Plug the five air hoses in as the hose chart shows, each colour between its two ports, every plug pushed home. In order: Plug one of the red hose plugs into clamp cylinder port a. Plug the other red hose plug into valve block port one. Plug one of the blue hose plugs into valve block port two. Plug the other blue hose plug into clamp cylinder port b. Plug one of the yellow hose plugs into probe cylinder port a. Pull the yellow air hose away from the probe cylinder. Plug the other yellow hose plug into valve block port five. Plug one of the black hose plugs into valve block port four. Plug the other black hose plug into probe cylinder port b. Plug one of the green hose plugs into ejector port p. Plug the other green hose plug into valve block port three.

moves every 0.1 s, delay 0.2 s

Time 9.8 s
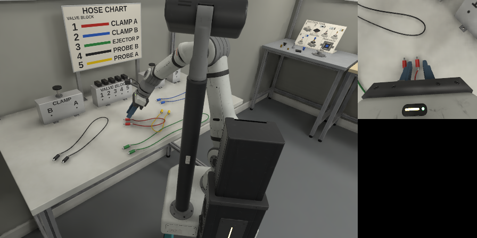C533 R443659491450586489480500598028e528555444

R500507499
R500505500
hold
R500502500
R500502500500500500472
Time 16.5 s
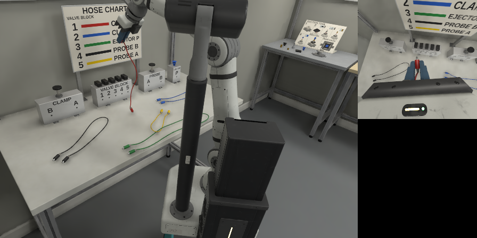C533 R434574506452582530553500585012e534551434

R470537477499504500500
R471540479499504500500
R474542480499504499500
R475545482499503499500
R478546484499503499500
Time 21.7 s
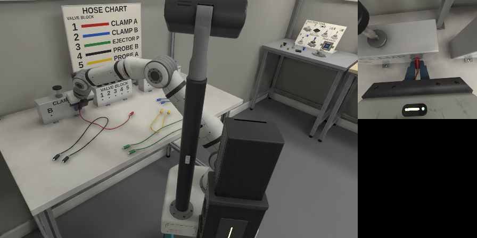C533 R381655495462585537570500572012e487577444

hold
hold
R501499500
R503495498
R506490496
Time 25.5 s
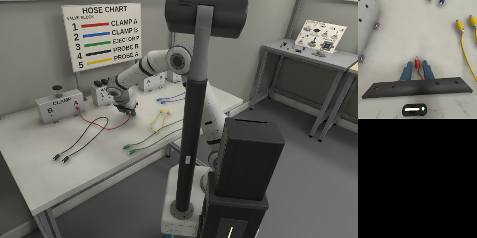C533 R445663505517587547594500466028e506563443

hold
hold
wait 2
R499498501
R499492501
R499482500500498500500
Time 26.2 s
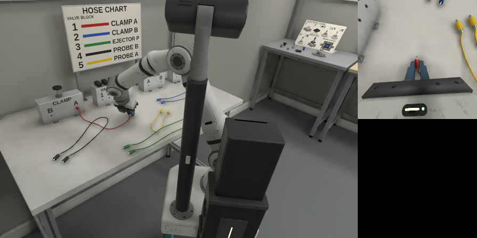C533 R445663505518587547594500466011e506563443

R496474499500494500500
R487471500499483500500
R479473501498471500500
R474483501498465500500
R470494501498464500500
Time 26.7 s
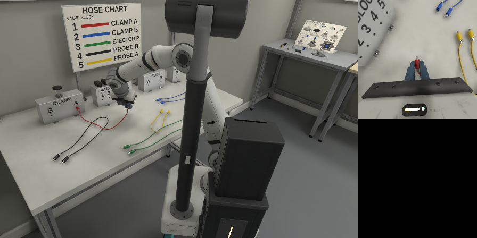C533 R441652505509587548599499484011e510560440

R469501503498464500500
R469504506498464500500
R468506509498464500500
R468509513499468499500
R472509516499478499500
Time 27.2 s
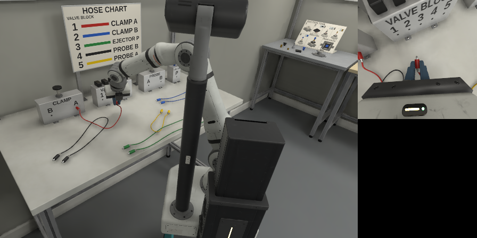C533 R425650506478589539587500549011e513560442

R477508516500489500500
R484505512500496500500
R490503508
R494502505
R497502504
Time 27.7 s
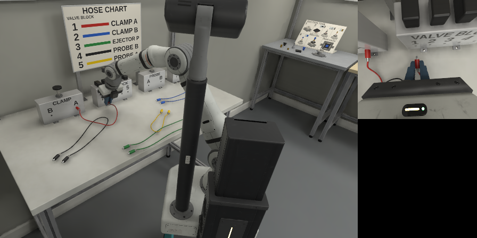C533 R412655513469590530570500572011e504567450

hold
hold
R500500500
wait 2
R496499503500499501500
R493499505
R493500506
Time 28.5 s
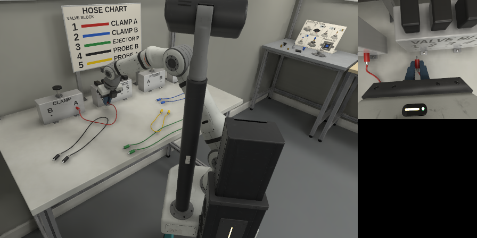C533 R411655515469590530570500572011e503568451

R495500505
R495500505
R494501506
R494500506501500500500
R493499506
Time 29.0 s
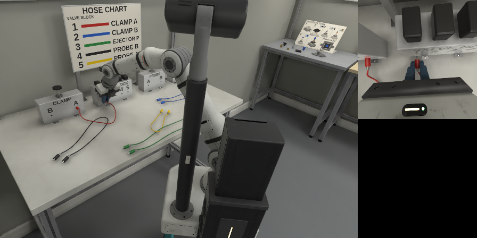C533 R407655518468590530569500572011e500571454

R491499508
R491499509
R491500508501500502500
R494499505
R496499503
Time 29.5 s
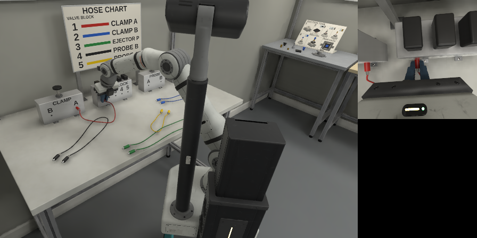C533 R405656520470591529569499572011e498574455

R498499501
hold
R499499501
hold
hold
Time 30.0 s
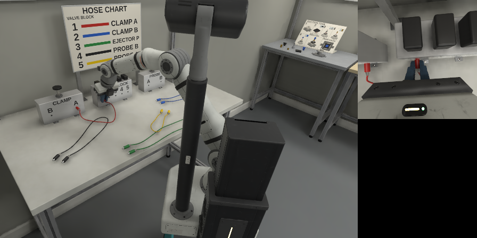C533 R405656520469590530570500572011e498573455

R500499499
R501499498
R502499498
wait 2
R502498498500500500516
hold
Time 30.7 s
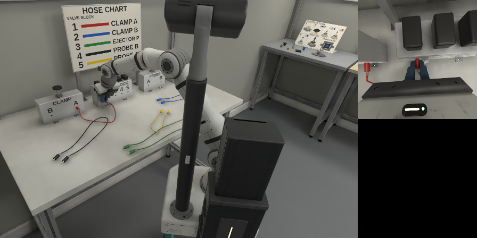C533 R405656520468590531569500572011e499572455

hold
hold
R501499499
R503494497
R506487496
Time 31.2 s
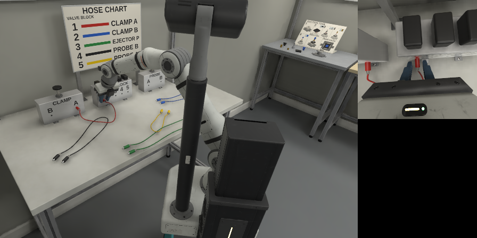C533 R406655519468590531569500572027e499572454

R511481497
R520479500500496500500
R532479506500489500500
R540483513501482500500
R543490518501477500500
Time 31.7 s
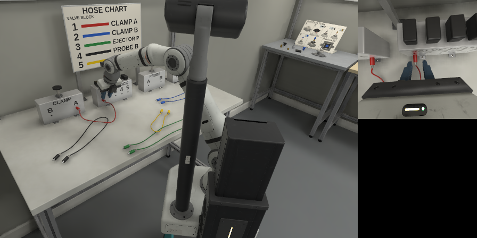C533 R411648518467590530568500574027e505567452

R542497520501475501500
R541500522501473501500
R541500522501470500500
R543501523500467500500
R546501524500465501500
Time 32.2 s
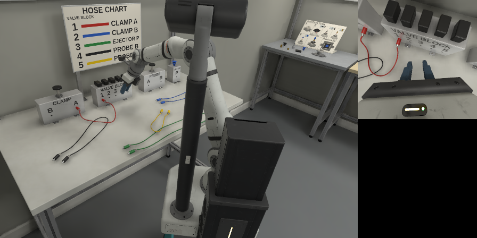C533 R433643528456589515531500595027e520561455

R547502525500465501500
R548505525500465501500
R548509524500466501500
R545513522500471501500
R538515518500478500500
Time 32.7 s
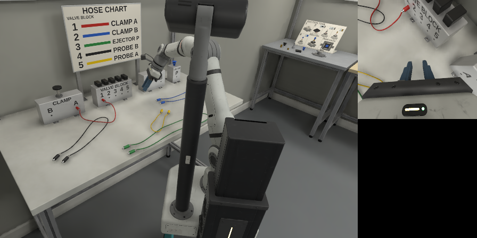C533 R458644541454587484468500595027e527567471

R528514513500485500500
R519511508500491500500
R512508504500495500500
R507505503500497500500
R504502502
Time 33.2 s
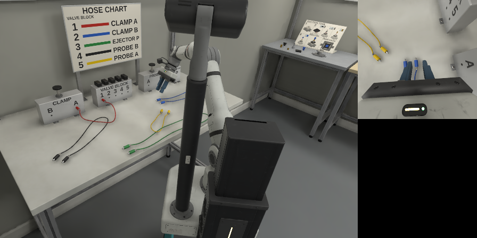C533 R476651550461586468436500576027e530577485

hold
R500500499
hold
hold
R498506497
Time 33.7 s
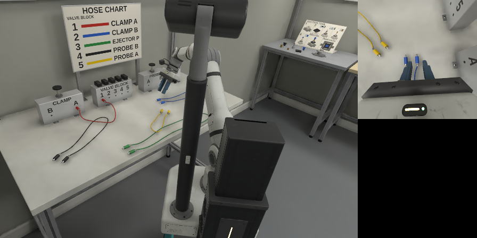C533 R478652551462586467434500575027e531578486

R495512495
R494518494500501499500
R495521495
R497518497
R498513498
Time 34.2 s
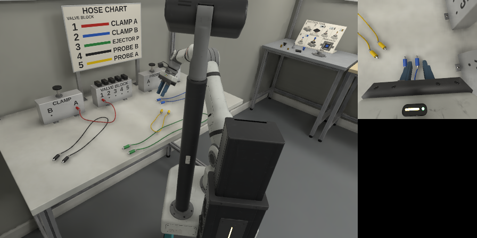C533 R477657549463587467434500575027e530578486

R499508499
R500504500
R500502500
R500502500500500500473
hold
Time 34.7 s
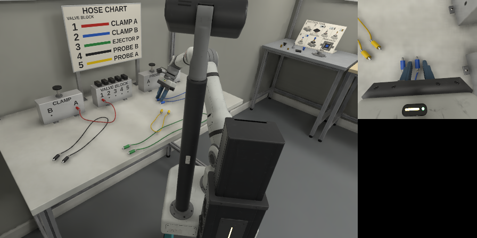C533 R476663548463587467434500575027e529579487

hold
hold
hold
hold
hold
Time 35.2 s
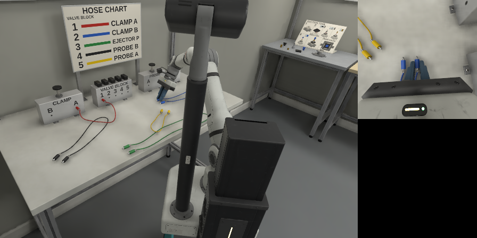C533 R476663548463587467434501575012e529579487

hold
R499497501
R499490500501501501500
R497479498501502501500
R494471495500505500500
R482467487499515500500
R470466478500525500500
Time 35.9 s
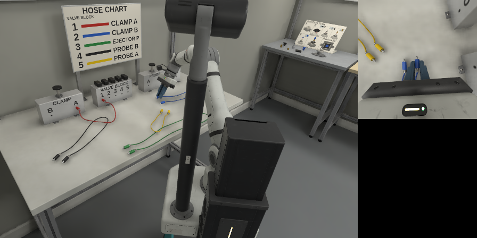C533 R475657548461587469436499577012e530577485

R462474472500532500500
R457486470500536500500
R456494470500538501500
R458496469500538501500
R462498471500536501500
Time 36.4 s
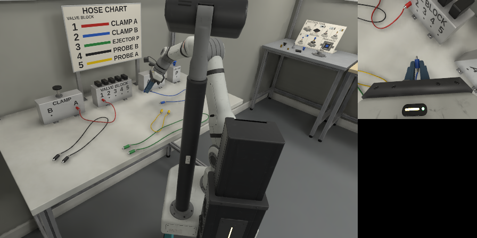C533 R457645535451587493485500599012e529563466

R464502474500534500500
R466506476499530500500
R467510478499527501500
R466514485500524501500
R465517492500521501500
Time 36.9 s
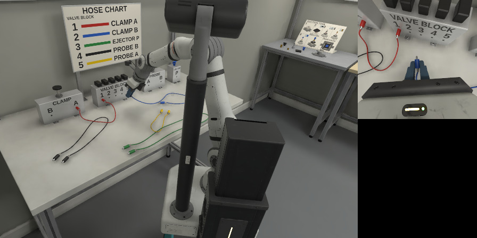C533 R437647520457587523546500589012e525557448

R468515503499515501500
R474512511499508501500
R482508512500503500500
R488505509
R493502506
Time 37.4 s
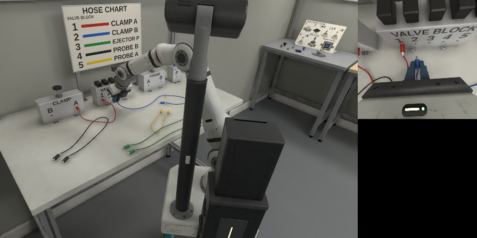C533 R420654520464587534569500572012e511563450

R496502505
hold
R500500501
hold
hold
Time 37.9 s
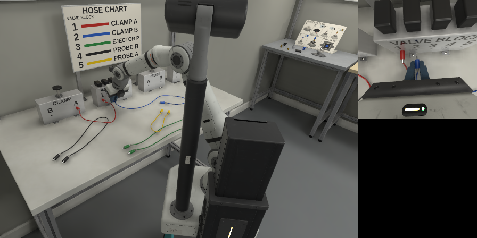C533 R417655522464587535569500572012e507566453

R497499503500501501500
R494499506
R494500507
R495500506
R495500505
R494501506
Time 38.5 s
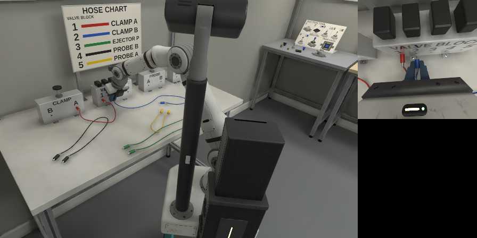C533 R415655524464587535570500572012e506568454

R494501506
R493500508501500501500
R491500509
R490500510
R493500508
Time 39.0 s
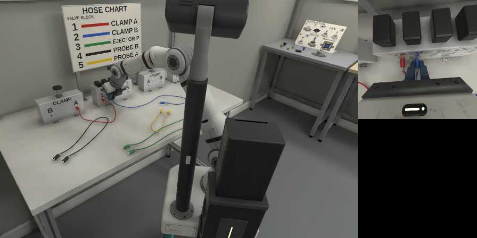C533 R413655526465587534570500572012e504570456

hold
R495500506
R497500504
R498500503
hold
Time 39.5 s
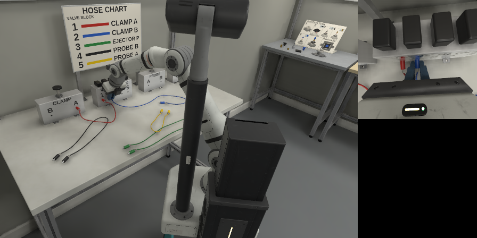C533 R412655527465587534570500572012e503571457

hold
R500500501
R502500499
hold
hold
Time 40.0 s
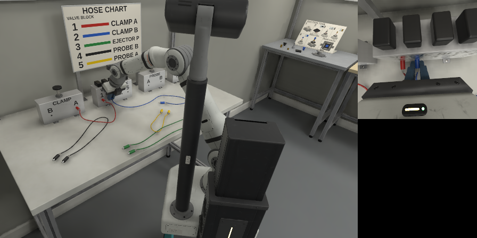C533 R412655527464587535570500572012e504570456

R502500499500501499516
hold
hold
R502499499
hold
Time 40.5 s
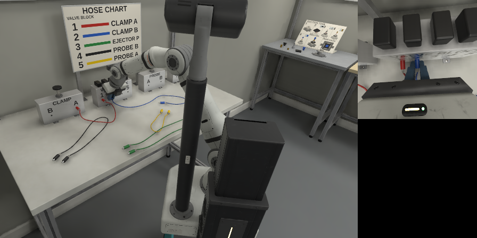C533 R413656527464586536570500571013e504569456

hold
hold
R502496498
R505491496
R510484494
R517481494500498500500
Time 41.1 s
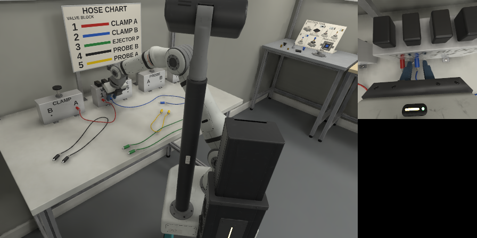C533 R413655526464586536570500571028e504569455

R529480498500494500500
R541481502500490500500
R548487507500485500500
R551493511500482500500
R552498514500479500500
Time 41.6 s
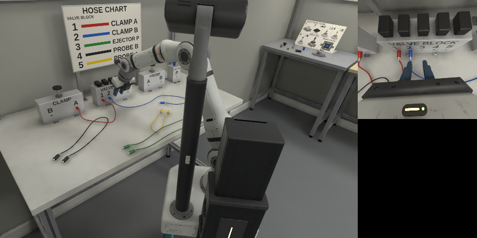C533 R426645525461586533564500577028e516561451

R552500514500478499500
R552501514501477499500
R553503514501476500500
R554506514500476500500
R552509513500478500500
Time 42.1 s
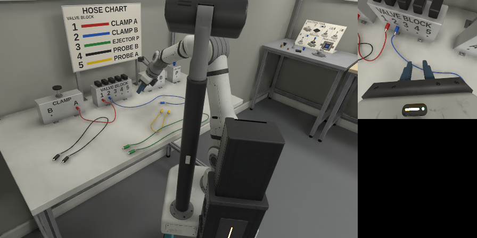C533 R454644532451586515530500595028e531557452

R545513511500483499500
R538515508501487499500
R527514505500491500500
R517510503500495500500
R510506502500498499500
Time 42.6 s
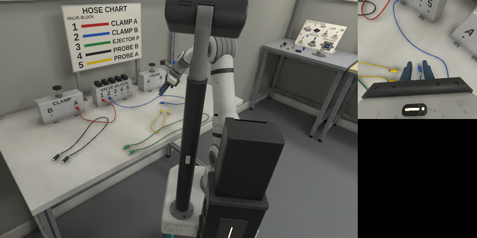C533 R480649539448585497494500600028e539559461

R506504501500499499500
hold
hold
hold
hold
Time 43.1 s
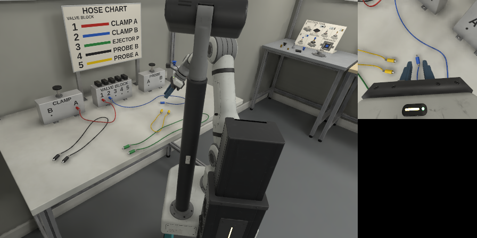C533 R486652540448585494489500599028e540560464

R497506500500498500500
R494513499500495500500
R492519499500493500500
R493521499500493500500
R496518500
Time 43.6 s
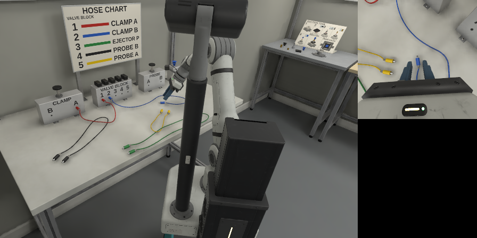C533 R484656540448585492484500599028e539561466

R499512500
R500507500
R500505500
hold
hold
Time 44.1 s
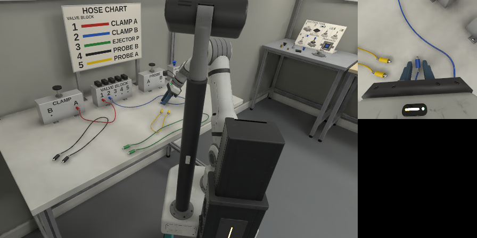C533 R482663540449585489480500598028e537564471

R500501500500500500472
hold
hold
hold
hold
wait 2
